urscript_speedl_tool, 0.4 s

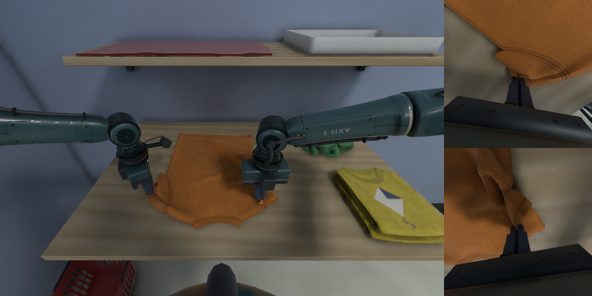R 105 406 303, 0 100 1, 100 0 5, 3. L -217 411 327, 1 100 0, 44 0 -90, 3. Base. Head 0 38. Camera 1205, 0 62 79, 100 0 0

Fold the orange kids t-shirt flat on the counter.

speedl(in_tool([0.001, 0.011, -0.028, 0.08, 0.01, -0.06]), a=5) # right
rq_move(255) # right
speedl(in_tool([-0.006, 0.001, -0.018, -0.04, 0.07, -0.13]), a=5) # left
rq_move(255) # left
set_base([0.000, 0.000, 0.000])
set_head([0.00, 0.00])
